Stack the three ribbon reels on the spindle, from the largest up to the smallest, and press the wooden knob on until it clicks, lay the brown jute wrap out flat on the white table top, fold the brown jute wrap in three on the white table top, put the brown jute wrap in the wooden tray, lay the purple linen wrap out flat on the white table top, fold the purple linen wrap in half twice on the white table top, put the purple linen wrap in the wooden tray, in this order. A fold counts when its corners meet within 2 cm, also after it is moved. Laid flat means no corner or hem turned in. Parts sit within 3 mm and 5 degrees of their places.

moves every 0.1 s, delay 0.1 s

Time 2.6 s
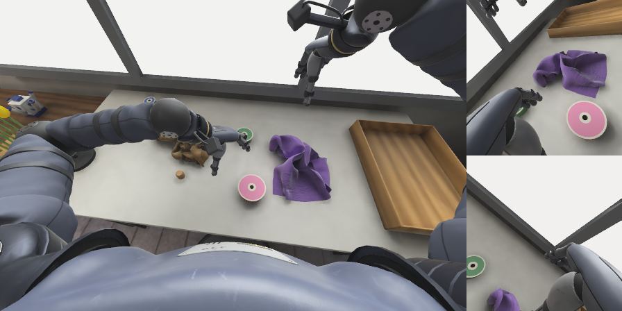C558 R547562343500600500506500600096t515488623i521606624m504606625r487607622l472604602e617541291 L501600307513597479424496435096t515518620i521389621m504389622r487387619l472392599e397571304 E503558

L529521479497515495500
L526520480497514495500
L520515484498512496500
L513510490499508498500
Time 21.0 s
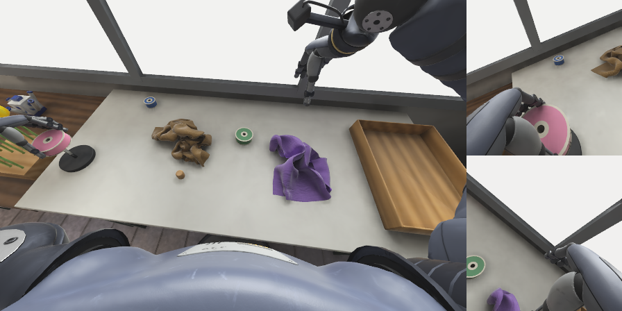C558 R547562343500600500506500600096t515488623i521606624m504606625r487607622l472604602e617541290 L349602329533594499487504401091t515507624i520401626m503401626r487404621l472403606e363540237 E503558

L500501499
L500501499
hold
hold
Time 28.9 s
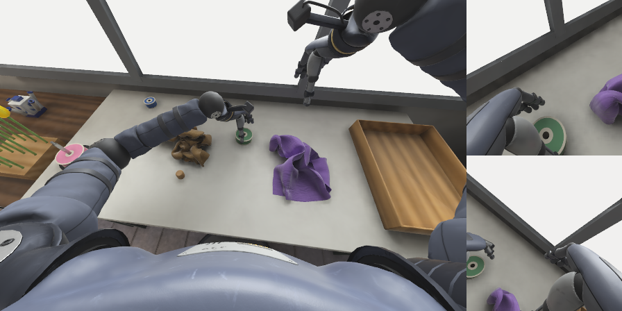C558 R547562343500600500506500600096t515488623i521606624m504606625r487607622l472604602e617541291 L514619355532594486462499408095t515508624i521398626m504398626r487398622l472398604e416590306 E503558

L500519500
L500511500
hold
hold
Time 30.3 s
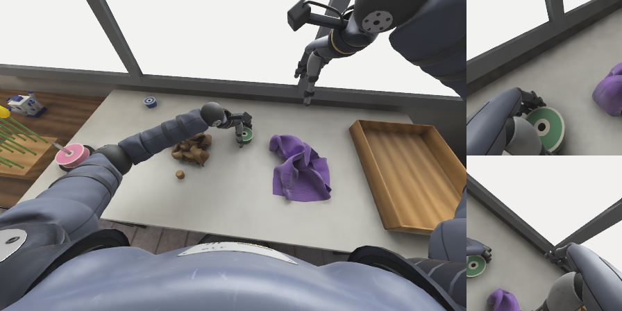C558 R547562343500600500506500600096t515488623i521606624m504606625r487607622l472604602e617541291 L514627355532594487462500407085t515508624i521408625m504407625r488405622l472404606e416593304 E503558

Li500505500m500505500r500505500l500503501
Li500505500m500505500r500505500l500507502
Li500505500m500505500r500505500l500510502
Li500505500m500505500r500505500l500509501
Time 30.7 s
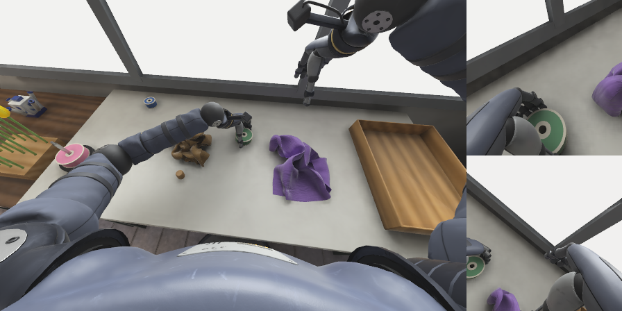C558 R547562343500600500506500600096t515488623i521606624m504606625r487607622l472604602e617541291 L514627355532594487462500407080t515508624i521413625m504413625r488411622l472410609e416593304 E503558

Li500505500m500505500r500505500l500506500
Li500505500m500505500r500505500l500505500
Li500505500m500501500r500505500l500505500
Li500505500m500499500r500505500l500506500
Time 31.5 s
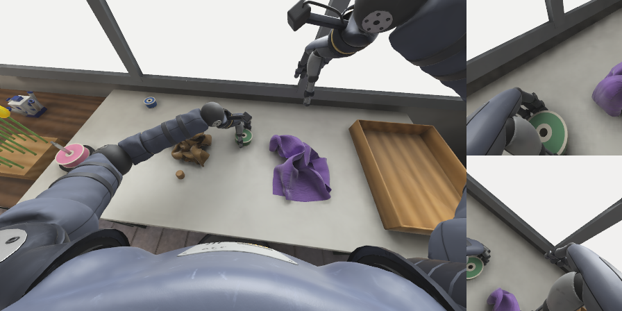C558 R547562343500600500506500600096t515488623i521606624m504606625r487607622l472604602e617541291 L514627355532594487462500407072t515506625i521420625m504418625r488423622l472423609e416593304 E503558

Lt500468502r500505499
Li499519496m500512497
Lr500506499
hold
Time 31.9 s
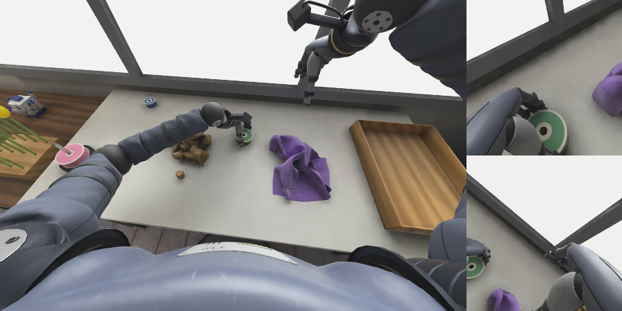C558 R547562343500600500506500600096t515488623i521606624m504606625r487607622l472604602e617541291 L514627355532594487462500407069t516503626i521419625m504418625r487423622l472423609e416593304 E503558

hold
L500488500
L500476500t497471501i500519497
L500467500e498484510
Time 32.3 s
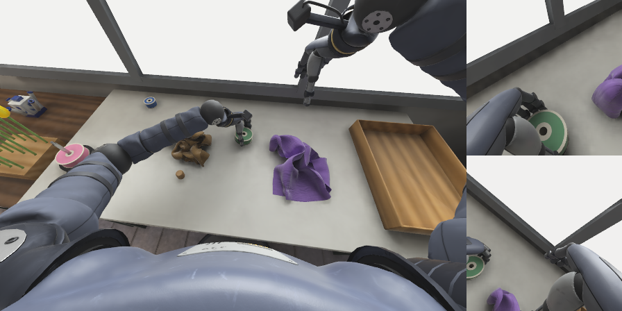C558 R547562343500600500506500600096t515488623i521606624m504606625r487607622l472604602e617541291 L514623355532594487462500407069t517503626i521420625m503418625r487423622l472423609e416592304 E503558

L500465500
L500469500
L500478500
L500488499
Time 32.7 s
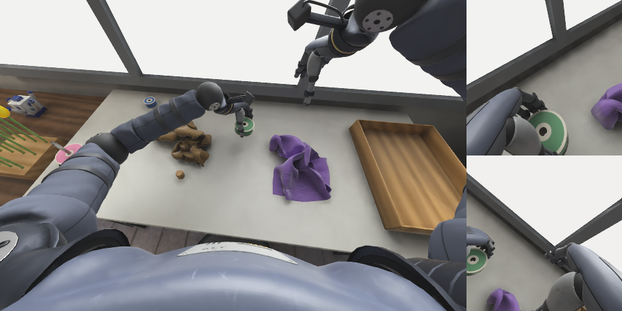C558 R547561343500600500506500600096t515488623i521606624m504606625r487607622l472604602e617541291 L514610355532594487462500407069t515503625i521420625m503418625r487423622l472423609e416586308 E503558

hold
hold
hold
L499483500
L496467500
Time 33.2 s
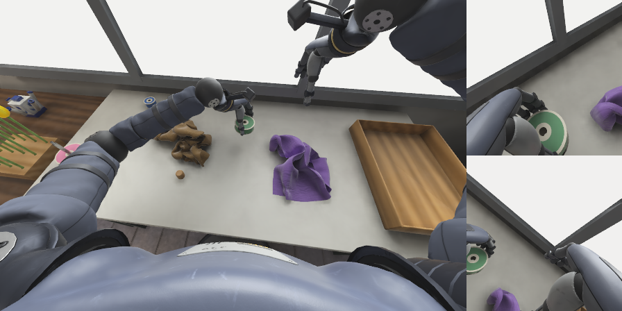C558 R547561343500600500506500600096t515488623i521606624m504606625r487607622l472604602e617541291 L514608355532594487462500407069t515503625i521420625m503418625r487423622l472423609e416585309 E503558

L481466498
L464476496500499500500
L452487495500498500500e460490483
L447496494500498500500
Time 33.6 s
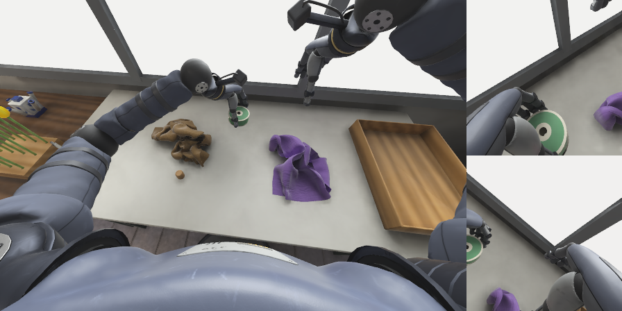C558 R547561343500600500506500600096t515488623i521606624m504606625r487607622l472604602e617541291 L505595354532594487463500407069t515503625i521420625m503418625r487423622l472423609e410579309 E503558

L447499493500498500500
L448500493500498500500
L448499494500498500500
L448500494499498500500
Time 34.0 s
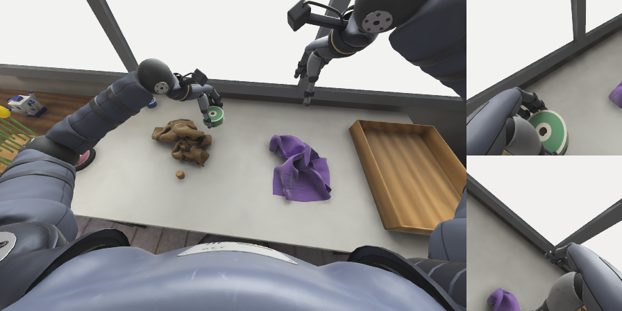C558 R547562343500600500506500600096t515488623i521606624m504606625r487607622l472604602e617541291 L482594352532594489466500406069t515503625i521420625m503418625r487423622l472423609e391576297 E503558

L448500494499498500500
L448500494500498500500
L448500494500498500500
L448500494500498500500
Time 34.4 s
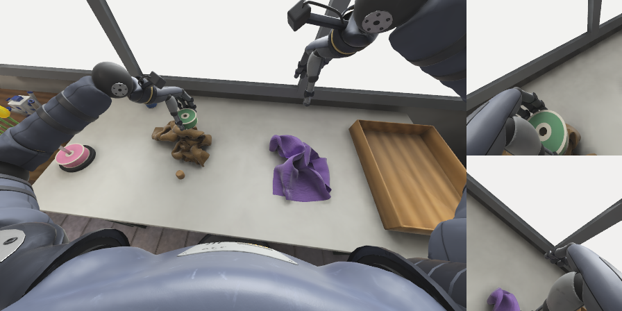C558 R547562343500600500506500600096t515488623i521606624m504606625r487607622l472604602e617541291 L459594349533594490469500405069t515503625i521420625m503418625r487423622l472423609e376570280 E503558

L447499494500498500500t498472501m501511498r501505499
L447499494499498500500
L448500494499498501500
L448500494500498501500
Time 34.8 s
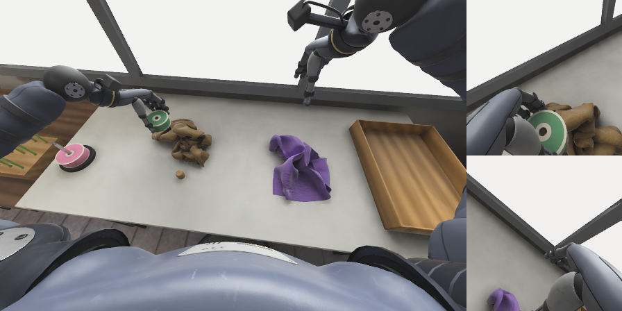C558 R547562343500600500506500600096t515488623i521606624m504606625r487607622l472604602e617541291 L436594346534594490472500404069t514503625i521420625m504418625r488423622l472423609e366560263 E503558

L448500494500497500500
L448500494
L448500494500498500500
L448499494500498500500t500472502
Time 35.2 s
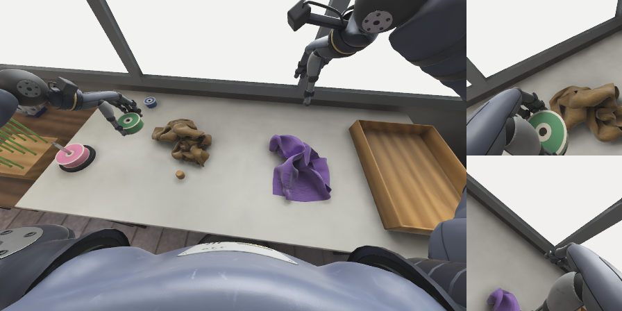C558 R547562343500600500506500600096t515488623i521606624m504606625r487607622l472604602e617541291 L413594344534594491476500403069t514503625i521421625m504418625r488423622l472423609e363546250 E503558

L448500494499498500500
L448500494500498501500e500493489
L448500494500498501500
L448499494500498500500
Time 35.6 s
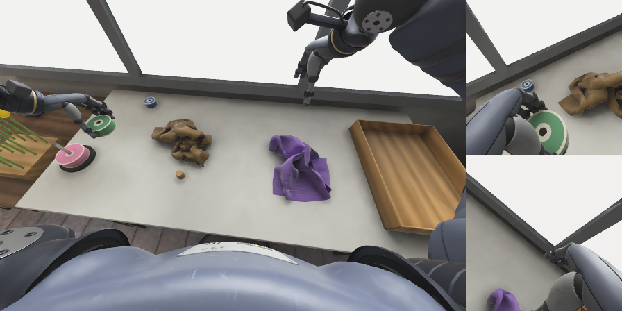C558 R547562343500600500506500600096t515488623i521606624m504606625r487607622l472604602e617541291 L389594341534594493479500402069t514504625i521421625m504419625r488423622l472423609e363540243 E503558

L448500494500498500500t501471502i499517497m500510498
L448500494500498500500
L448500494499498501500
L448500494499498501500
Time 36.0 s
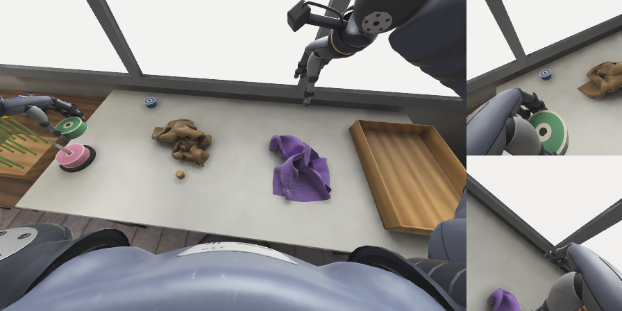C558 R547562343500600500506500600096t515488623i521606624m504606625r487607622l472604602e617541291 L366594339534594494482500402069t515504625i521421625m504419625r488424621l472423609e363540243 E503558

L449500494500498500500
L451500495500498500500
L462499496500498501500
L474500497
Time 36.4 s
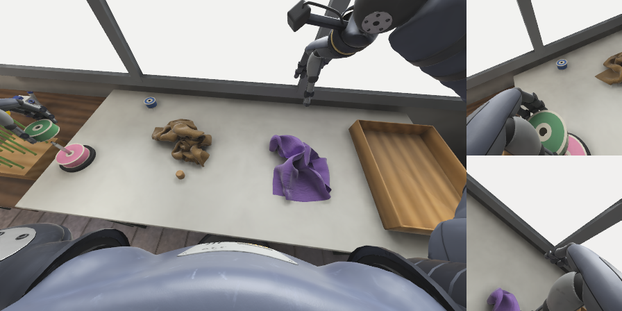C558 R547562343500600500506500600096t515488623i521606624m504606625r487607622l472604602e617541291 L344594336535594495485500401069t515504625i521421625m504419625r488424621l472423609e363546249 E503558

L481500497500499501500
L485500498t501472502
L491499499
hold
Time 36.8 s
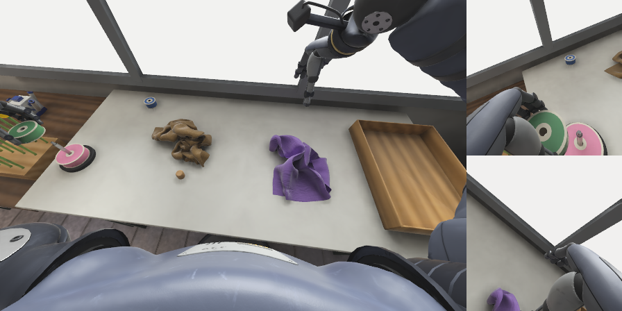C558 R547562343500600500506500600096t515488623i521606624m504606625r487607622l472604602e617541291 L334594335534594496487500401069t515504625i521421625m504419625r488424621l472423609e364551255 E503558

hold
hold
hold
L512500496502500500500
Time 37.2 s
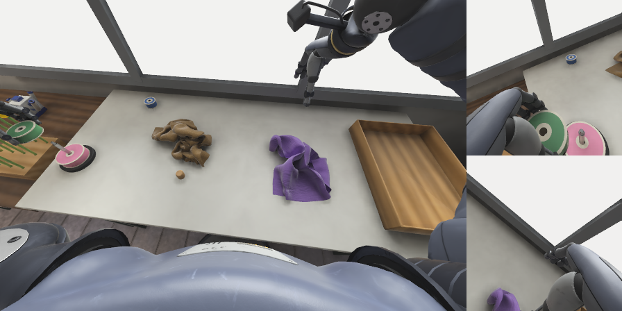C558 R547562343500600500506500600096t515488623i521606624m504606625r487607622l472604602e617541291 L333594335534594495487500401069t516504625i521421625m504419625r488424621l472423609e364552256 E503558

L525501492504500500500
L535502488505499499500
L537504487507499498500
L524508490508499498500
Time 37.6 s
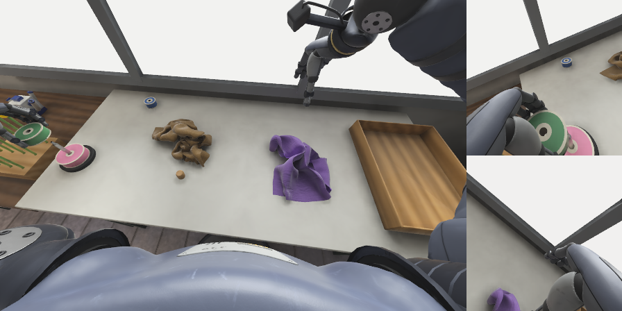C558 R547562343500600500506500600096t515488623i521606624m504606625r487607622l472604602e617541291 L342595333534594500487505401069t516504625i521421625m504419625r488424621l472423609e363541244 E503558

L508510494507500498500t499473502e501498486
L501510497504500499500e499506494
L500509499e499507498
L500507499
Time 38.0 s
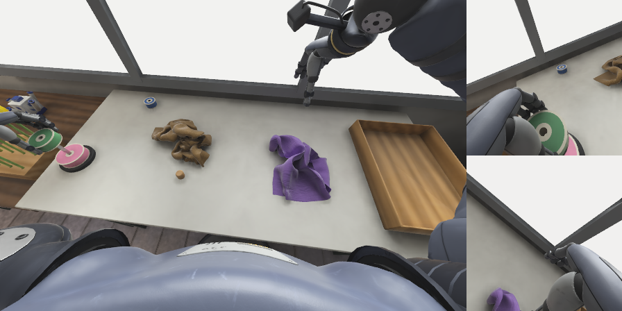C558 R547562343500600500506500600096t515488623i521606624m504606625r487607622l472604602e617541291 L349599330536593509487514402069t515504625i521421625m504419625r488424621l472423609e363536236 E503558

L501506499
L500506499500500500500
L500505499
L500504500
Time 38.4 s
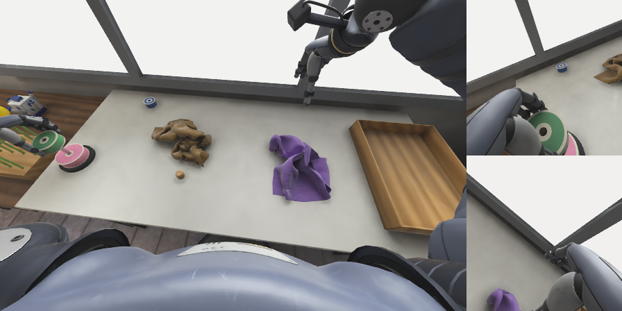C558 R547562343500600500506500600096t515488623i521606624m504606625r487607622l472604602e617541291 L348601330536593509488515402069t515504625i521420625m504419625r488424621l472423609e363538237 E503558

L501502502499500500500
L501503503496500500500
L501503503492500501500
L501504503491500501500
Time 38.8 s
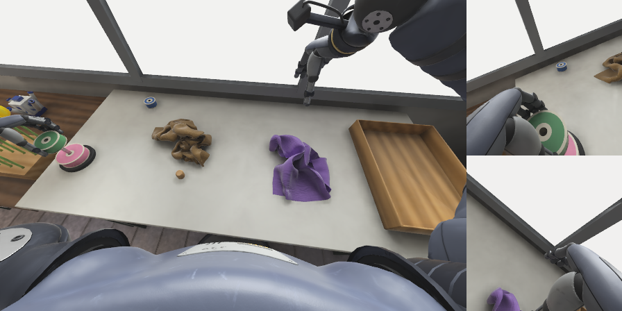C558 R547561343500600500506500600096t515488623i521606624m504606625r487607622l472604602e617541291 L348602331536593508488513402069t515504625i521421625m504419625r488424621l472423609e363539238 E503558

L500503502492500501500
L500501501495500501500
L500501499
hold
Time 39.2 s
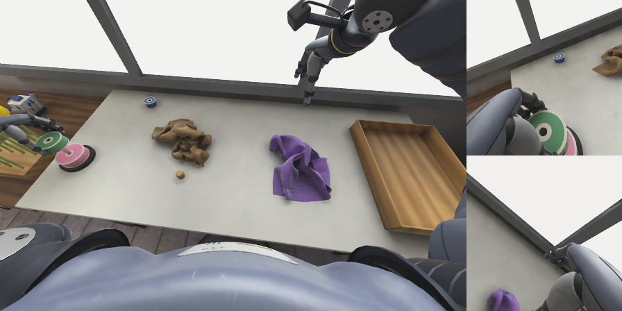C558 R547562343500600500506500600096t515488623i521606624m504606625r487607622l472604602e617541291 L349603331534594497487501401069t515504625i521421625m504419625r488424621l472423609e363540241 E503558

hold
L500511499
L500521499
L500524500t499474502r501504500
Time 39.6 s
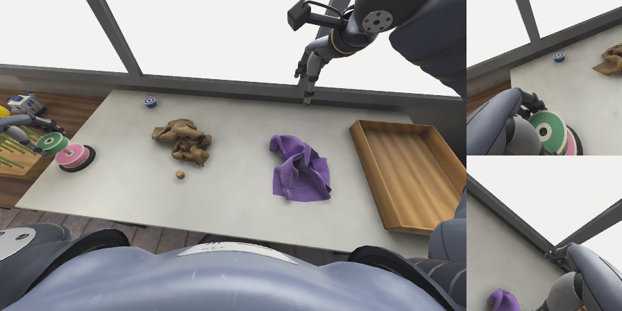C558 R547561343500600500506500600096t515488623i521606624m504606625r487607622l472604602e617541291 L349605331534594497487501401069t515504625i521421625m504419625r488424621l472423609e363541242 E503558

L500522500
L501517499
L500512499
L500506500
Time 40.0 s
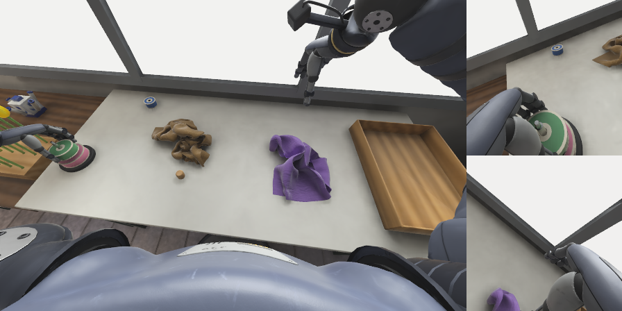C558 R547561343500600500506500600096t515488623i521606624m504606625r487607622l472604602e617541291 L349615331534594497487501401069t515504625i521421625m504419625r488424622l472423609e363544244 E503558

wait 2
Lt499487502i500509499m500505499r500502500
Lt500501500i500501500m500501500r500501500
Lt500501500i500498500m500499500r500498500l500498500
Lt500502500i500497500m500497500r500497500l500497500
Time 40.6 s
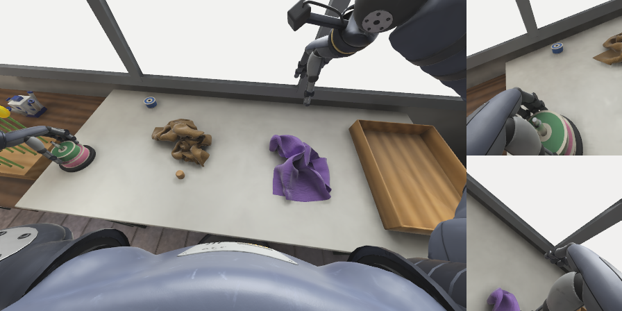C558 R547562343500600500506500600096t515488623i521606624m504606625r487607622l472604602e617541291 L349616331534594497487501401073t515507625i521420625m504418626r488423622l472422609e362544245 E503558

Lt500501500i500496500m500496500r500496500l500495500
Lt500505498i500488500m500488500r500488500l500490500
L501501500t500508496i500483500m500484500r500482500l500483497
Lt500506498i500487500r500482499l500484495
Lt500501500i500493500m500494500r500489499
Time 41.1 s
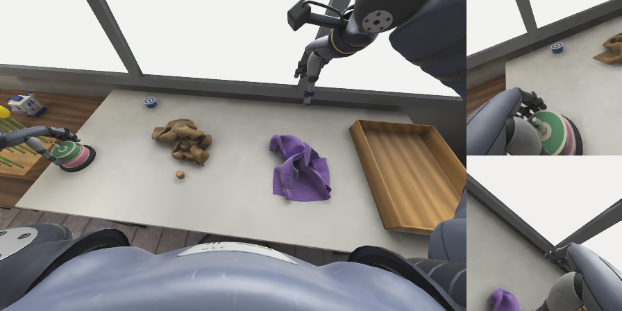C558 R547561343500600500506500600096t515488623i521606624m504606625r487607622l472604602e617541291 L349616331534594497487501401090t515512623i521407626m504406626r488411622l472410609e362544245 E503558

Lt500496502
Lt500494502
Lt500493502
hold
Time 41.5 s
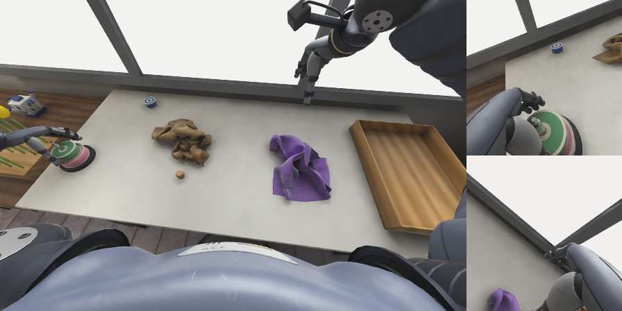C558 R547561343500600500506500600096t515488623i521606624m504606625r487607622l472604602e617541291 L349617331534594497487501401096t515511623i521400626m504400626r488400621l472400605e362544245 E503558

hold
Ll500501501
hold
Ll500500501
hold
